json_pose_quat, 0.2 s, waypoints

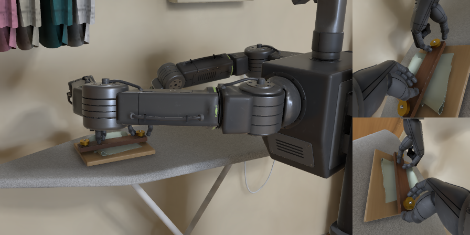R 571 124 928, -1 -2 -100, 83 55 -2, 36, tips 13 15 104, 20 63 106, 5 63 105, -8 34 56, -18 33 50. L 611 248 927, 0 0 -100, -71 71 0, 10, tips 13 -28 104, 20 -51 105, 5 -52 105, -9 -33 56, -18 -33 50. Base. Camera -429 895 1405, 70 -64 -32, -68 -74 0
{"right": {"position": [0.571, 0.124, 0.928], "rotation": [0.000, 0.474, 0.880, -0.010], "gripper": 0.036, "thumb": [0.013, 0.015, 0.104], "index": [0.020, 0.063, 0.106], "middle": [0.005, 0.063, 0.105], "ring": [-0.008, 0.034, 0.056], "little": [-0.018, 0.033, 0.050]}, "left": {"position": [0.611, 0.248, 0.927], "rotation": [0.000, 0.383, -0.924, 0.000], "gripper": 0.010, "thumb": [0.013, -0.028, 0.104], "index": [0.020, -0.051, 0.105], "middle": [0.005, -0.052, 0.105], "ring": [-0.009, -0.033, 0.056], "little": [-0.018, -0.033, 0.050]}, "base": [0.000, 0.000, 0.000]}

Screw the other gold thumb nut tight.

{"right": {"position": [0.574, 0.124, 0.928], "rotation": [-0.001, 0.221, 0.975, -0.003], "ring": [-0.008, 0.034, 0.055], "little": [-0.017, 0.033, 0.050]}, "left": {"position": [0.610, 0.249, 0.914], "rotation": [0.004, 0.382, -0.924, -0.002], "gripper": 0.016, "thumb": [0.015, -0.024, 0.106], "index": [0.020, -0.053, 0.106], "middle": [0.006, -0.052, 0.106]}}
